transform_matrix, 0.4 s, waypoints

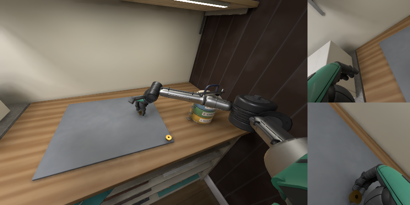R 618 -161 32, 0 0 -100, 98 21 0, 20, tips 14 27 124, 24 62 126, 6 61 125, -10 40 59, -21 40 53. L 418 331 313, 0 0 -100, -98 -17 0, 96, tips 15 12 123, 21 -106 124, 4 -106 125, -13 -107 122, -28 -104 102. Base. Camera 151 -34 459, 74 -32 -59, -36 -93 5
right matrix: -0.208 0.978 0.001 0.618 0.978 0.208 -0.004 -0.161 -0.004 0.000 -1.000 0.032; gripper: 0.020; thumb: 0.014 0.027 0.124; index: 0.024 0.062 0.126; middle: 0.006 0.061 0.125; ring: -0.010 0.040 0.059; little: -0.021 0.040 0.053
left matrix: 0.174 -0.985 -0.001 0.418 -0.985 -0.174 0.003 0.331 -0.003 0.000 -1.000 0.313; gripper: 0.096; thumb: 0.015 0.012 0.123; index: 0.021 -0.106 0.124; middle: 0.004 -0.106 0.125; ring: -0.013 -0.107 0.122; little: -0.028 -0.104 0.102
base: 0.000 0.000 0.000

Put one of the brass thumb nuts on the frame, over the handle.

right matrix: -0.301 0.954 0.002 0.599 0.954 0.301 -0.005 -0.202 -0.006 0.000 -1.000 0.105; gripper: 0.005; thumb: 0.016 0.037 0.122; index: 0.023 0.055 0.123; middle: 0.006 0.057 0.123; ring: -0.011 0.042 0.057; little: -0.021 0.042 0.052
left matrix: 0.172 -0.985 0.000 0.418 -0.985 -0.172 0.002 0.331 -0.002 0.000 -1.000 0.313
